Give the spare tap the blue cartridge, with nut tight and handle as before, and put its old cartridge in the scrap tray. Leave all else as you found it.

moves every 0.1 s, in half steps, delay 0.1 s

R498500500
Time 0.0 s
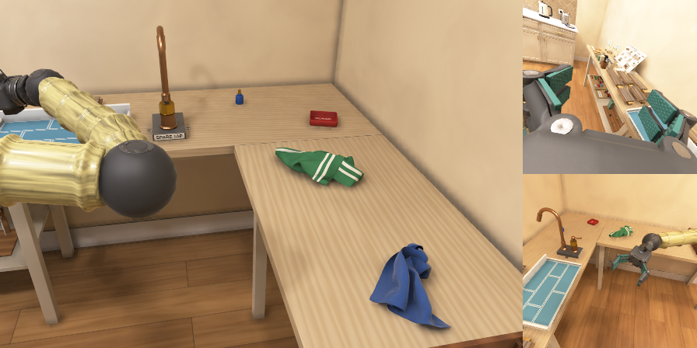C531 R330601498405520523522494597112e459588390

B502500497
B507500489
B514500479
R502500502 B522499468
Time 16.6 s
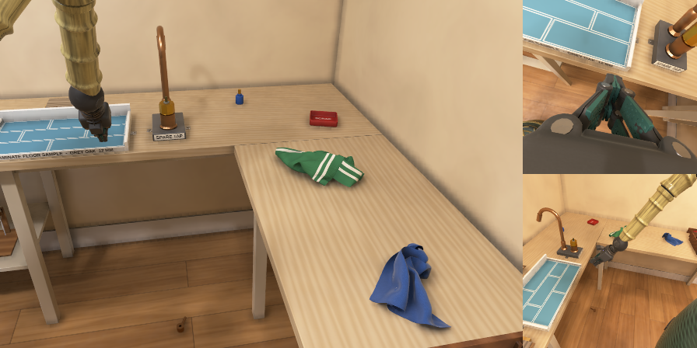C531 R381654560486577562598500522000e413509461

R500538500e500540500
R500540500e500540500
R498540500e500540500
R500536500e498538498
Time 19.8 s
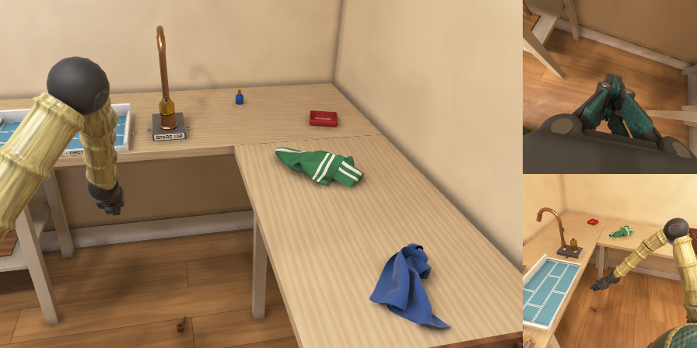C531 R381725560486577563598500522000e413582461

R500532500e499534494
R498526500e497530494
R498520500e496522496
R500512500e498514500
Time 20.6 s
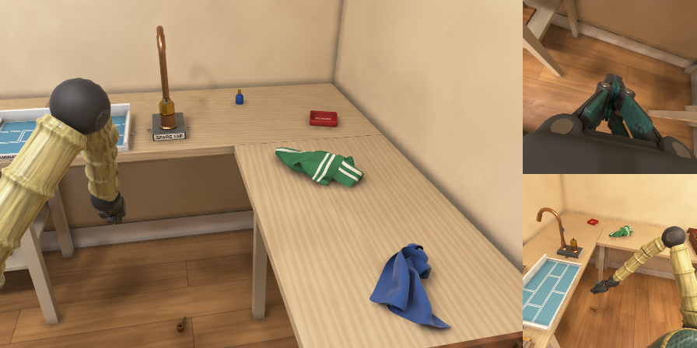C531 R381733560486577563598500522000e412590460

R506520500499498494510
R512542503497496486513
R518564505496492478500
R524580506494490471510
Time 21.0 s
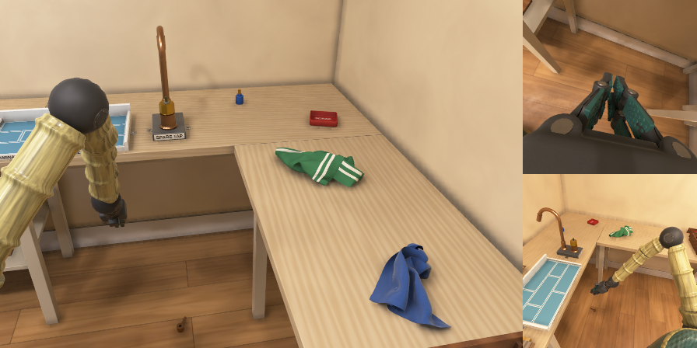C531 R383739560490578561597494524013e407592468

R530598506491490465500e397536600
R532606507489488463511e378550610
R533610509489488461500e370566612
R533612509489488461509e365582607
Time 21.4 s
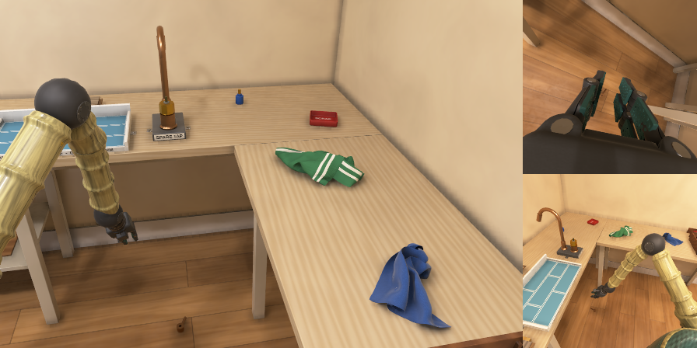C531 R389758561502583556591475533034e391599484

R531610509487486463500e376594594
R531610509485484465507e405602580
R533610511483484466500e436606567
R529604510482484470500e457602555
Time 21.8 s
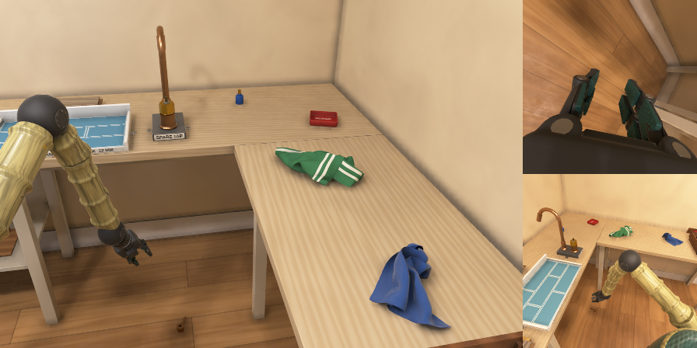C531 R396782563519585549577456546050e368619504

R516564505488490481500e486564529
R506522500e513522507
Re533500495
Re541496491
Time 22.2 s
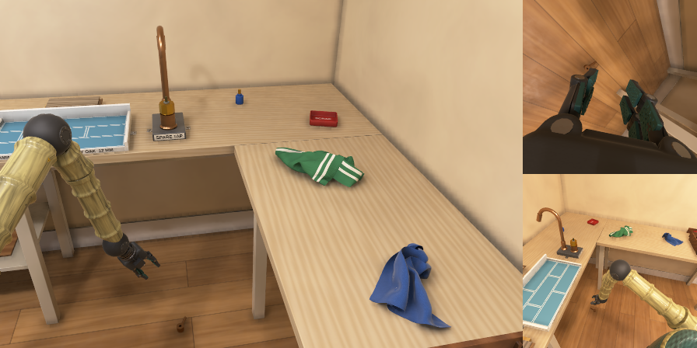C531 R400797565528586544566450556050e367632510

Re547496490
Re549498490
Re551500488
Re551504488
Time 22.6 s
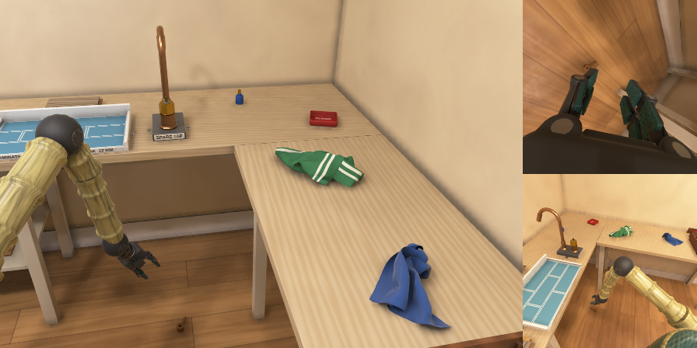C531 R400797565528586544566450555050e377632508

R500500498e555504487
R500500498e557506485
Re562508483
R500502500e564512481
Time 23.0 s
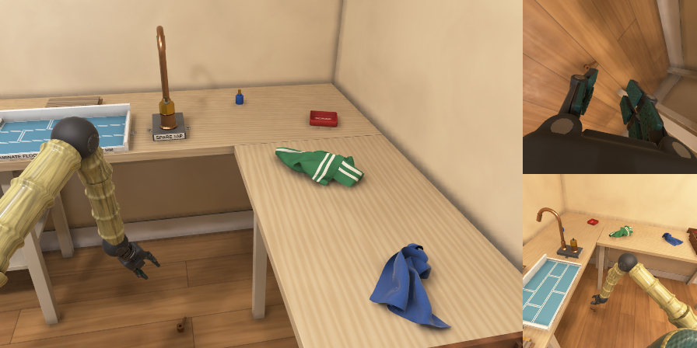C531 R400797565528585544566450555050e386632506

Re566514479
R502508500498498498505e558520483
R512546505491492489500
R523590510481484482509
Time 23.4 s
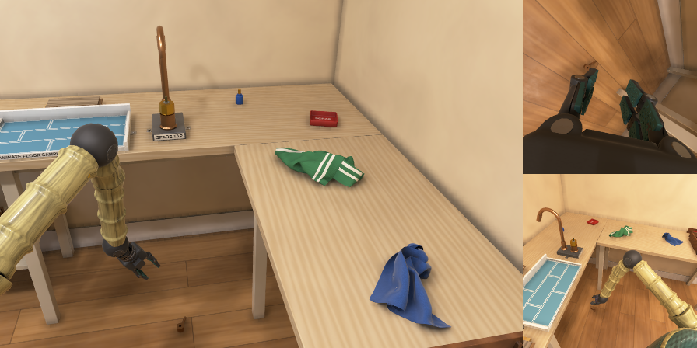C531 R401798565529586543565450557054e397638504

R527612514476478480500
R529610516474476480500e403600556
R525602516473478484500e424602542
R521594514475480488500e429598532
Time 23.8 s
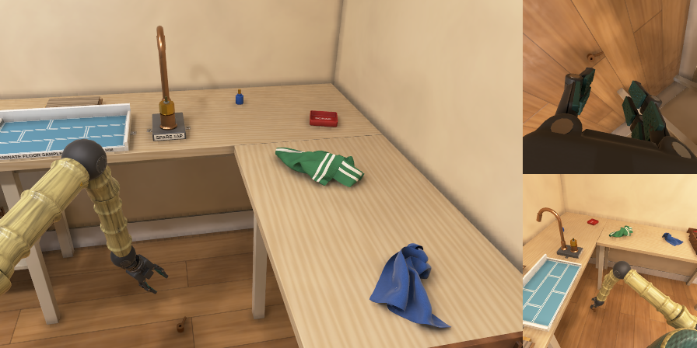C531 R406819568535588533550453573059e383654514

R519584514479480490500e438590523
R515572515481482492500e483584511
R513568511482484495500e545572494
R515570511482484497500
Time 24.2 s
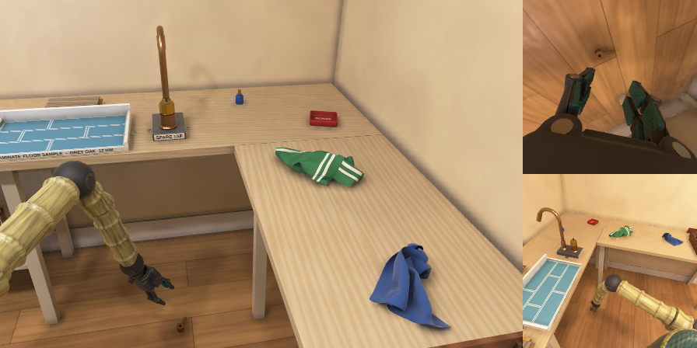C531 R411840571537590522534465587059e376678518

R517580513478480496500e607598467
R519588514476480498500e606618459
R525588512478482500500e565620461
R517582513482482502500e533614465
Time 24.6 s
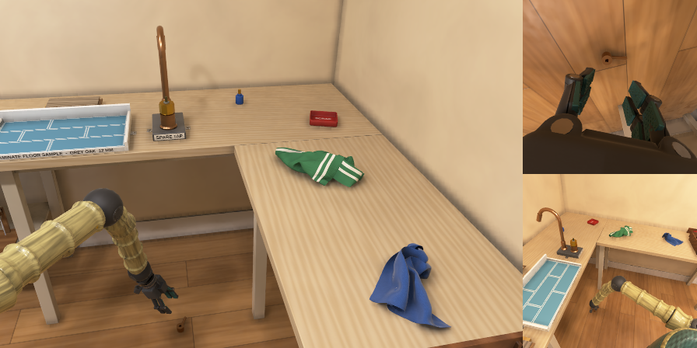C531 R414855573537592513523478595059e393695512

R513578513484482505500e521614464
R515570511486486505500e509606463
R509550509492490503500
R505530506496492502500
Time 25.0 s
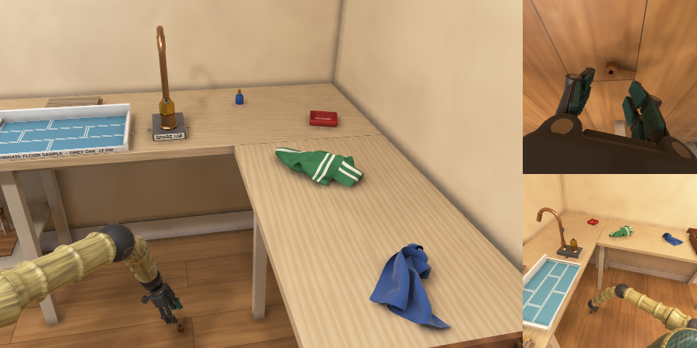C531 R418874576533594503511493599059e398724503

R502514504
R500506502500498500500
hold
R500500500
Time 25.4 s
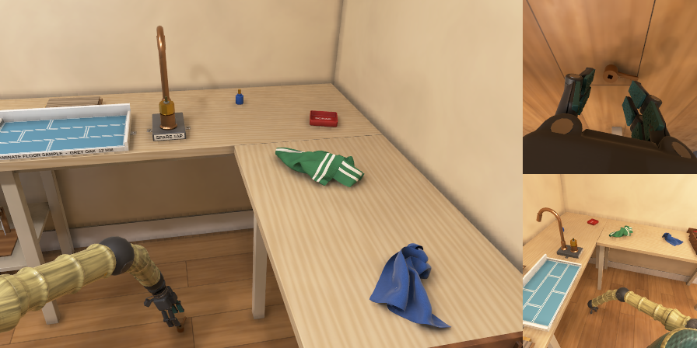C531 R419877577532595503508494599059e397727502

hold
hold
hold
R496522502502496498500
R494544501504494498500
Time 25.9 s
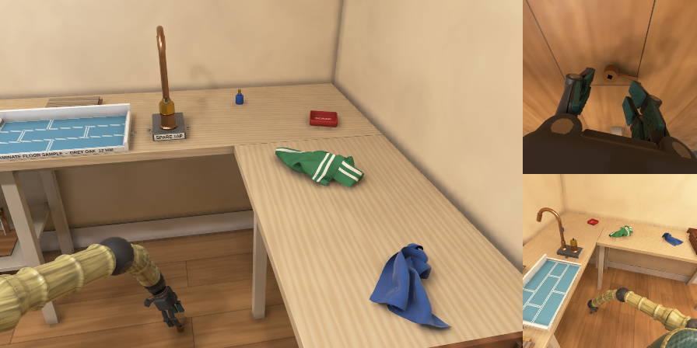C531 R419877577532595503508494599059e397727502

R492554499504494498500
R496546502502494498500
R496540502502496498500
R500532500
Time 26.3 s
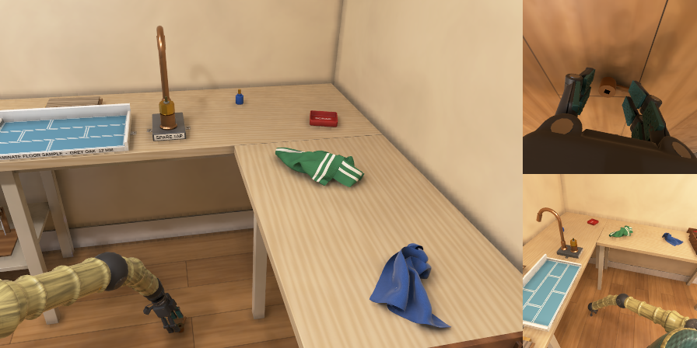C531 R417888577533594506504492600059e392739498

R502516500
hold
hold
R498500500500500500460
R498500500500500500460
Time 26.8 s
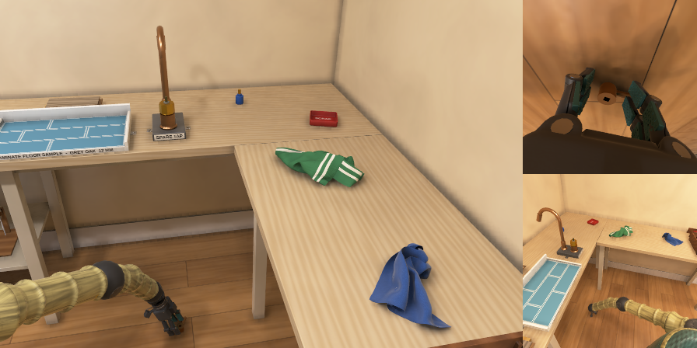C531 R418891577533594507503491600059e390746495

R500500500500500500460
R500500500500500500460
R500500500500500500490
R500500500500500500490
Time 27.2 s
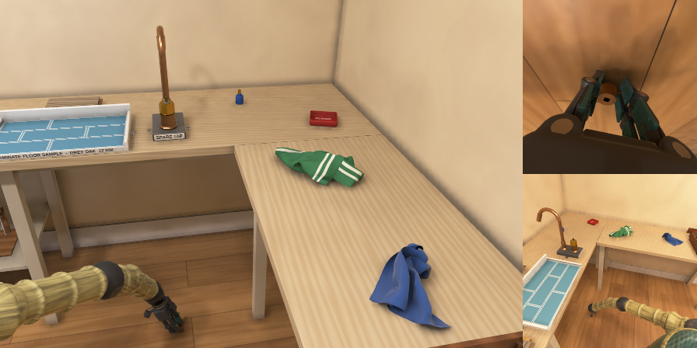C531 R417891577533594507503491600030e389746495

R500500500500500500490
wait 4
R500478500
R500454500
R504430500502504498500e531400541
R502420496504506498500e527384542
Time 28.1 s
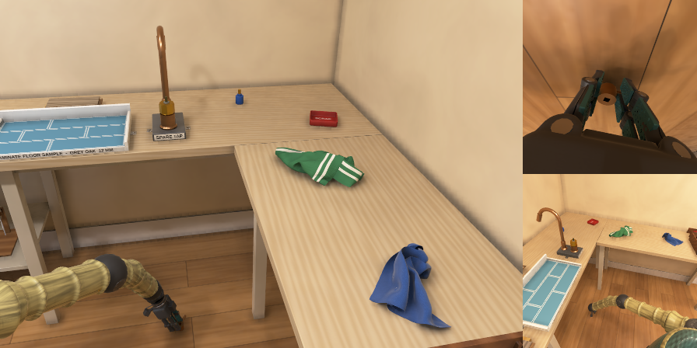C531 R417887577533594508503491600030e393738498

R505404492510510499500e520364546
R507392485516516497500
R508382481518522498500
R510378479520524498500
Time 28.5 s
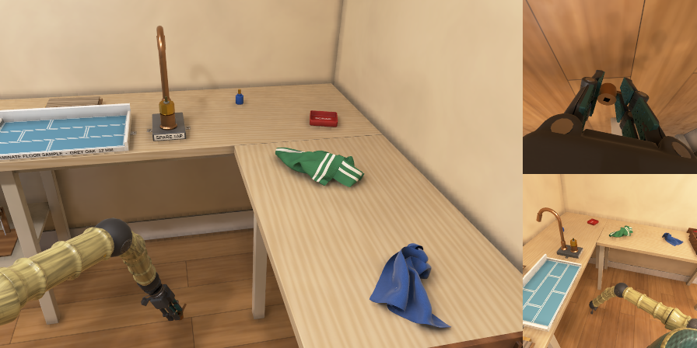C531 R418867575536593513510482598030e396710508

R512382479522524500500e482360521
R512386479524526502500
R510384481528528504500e544384484
R512380481530530506500e571382464
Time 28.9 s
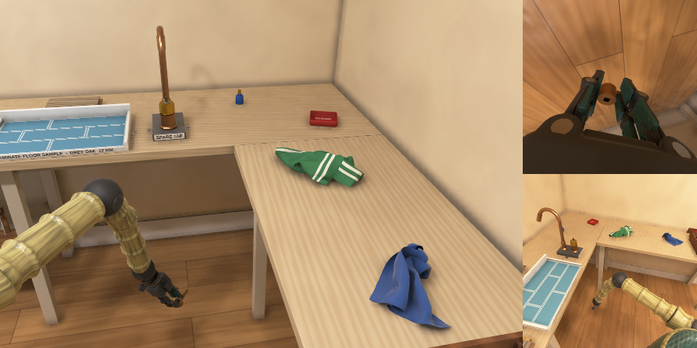C531 R420842570538590522527466590030e392679513

R515380483533532513500e584392451
R513382483535532517500
R515378485535534519500
R517380485534534521500
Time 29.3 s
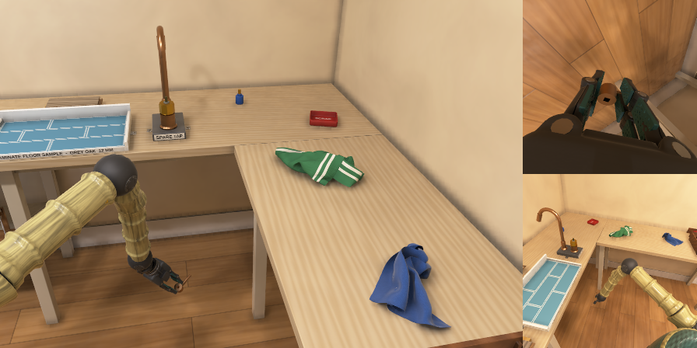C531 R423813566537586536553449568030e417651498

R521380488532536523500
R525380488532536525500
R531382491530538525500
R535384493528538526500
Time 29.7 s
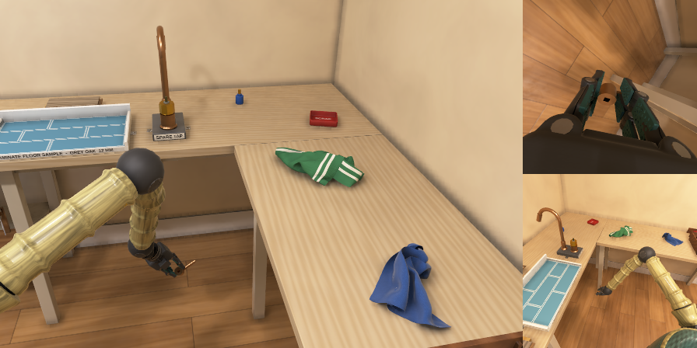C531 R427787563534582546576447537030e438637476

R537384493526538528500
R541382493526540530500
R541386495524542530500
R543388496524540530500
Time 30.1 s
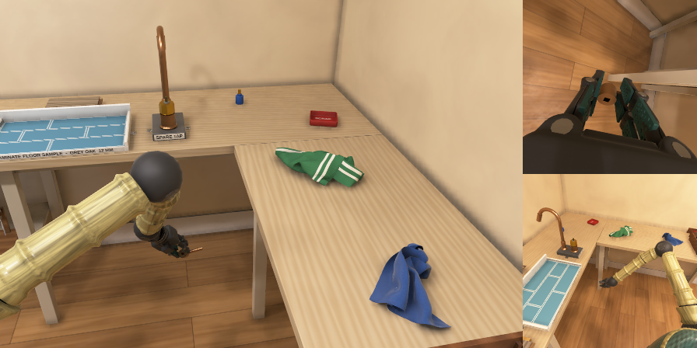C531 R436762561531579552593462502030e451628453

R543390496522540530500
R543390496522538530500
R534402497518534528500
R528420498516528521500
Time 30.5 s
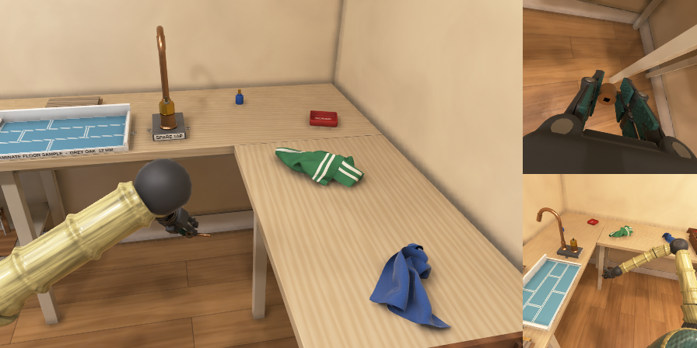C531 R445738560529578556595486471030e457622434

R522440500513522515500
R514462497507514511500
R508480501503506506500
R502492500
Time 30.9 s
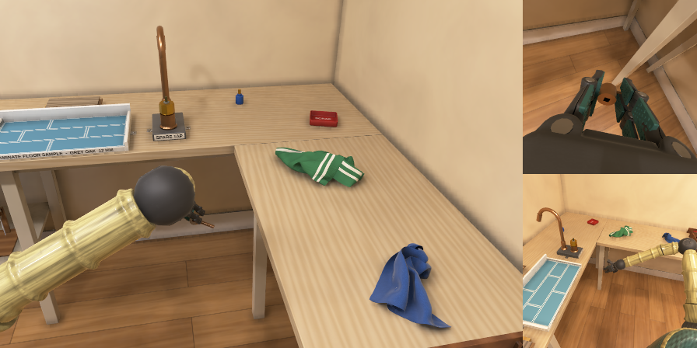C531 R449727560528577558590499457030e459621427

hold
R498500500
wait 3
R498498502
hold
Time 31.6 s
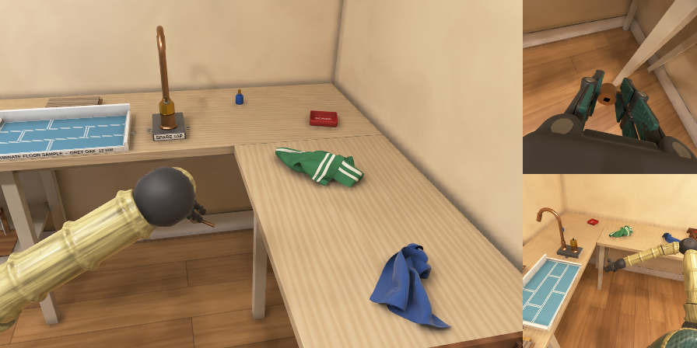C531 R449727560527577558590500457030e459621427

hold
hold
Re496492504
R498494500
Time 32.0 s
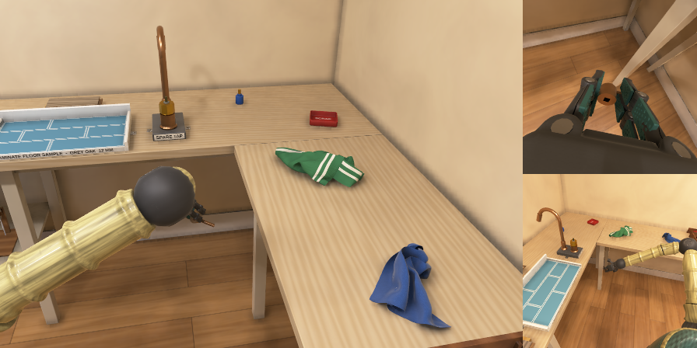C531 R449727560527577558590500457030e459620427

R498484500e498484500
R500476498e500476500
R500468500e500468500
R498460500e500464500
